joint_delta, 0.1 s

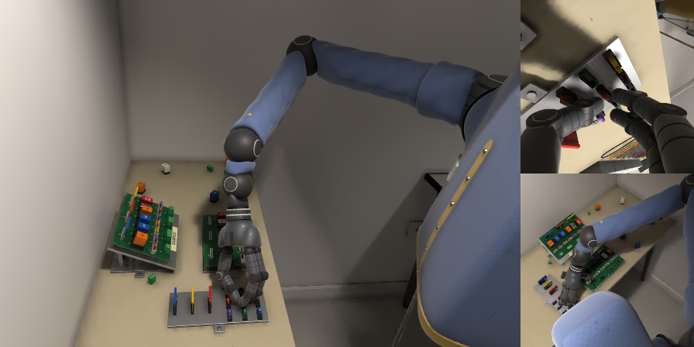R joints 92 31 -114 119 -40 10 9, 537 72 36, -28 50 -82, -91 13 39, 8, tips 0 -16 176, 15 15 178, -15 15 178. Torso joints 705. Base. Camera 312 745 748, 25 -84 -47, -94 -32 7

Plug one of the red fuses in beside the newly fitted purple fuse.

R499500500499500501500492t500505500i500496500m500495500 B500500500
